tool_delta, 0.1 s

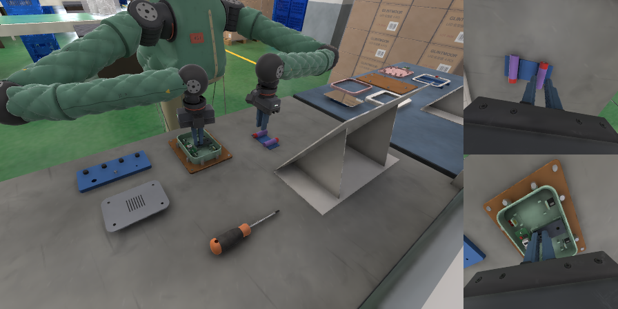R -104 431 589, 0 100 1, 94 0 34, 7. L 124 421 680, 0 100 0, -55 0 83, 17. Camera 473, 2 64 77, 100 -3 0

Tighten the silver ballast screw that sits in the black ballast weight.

R499499501500499555493 L500500500
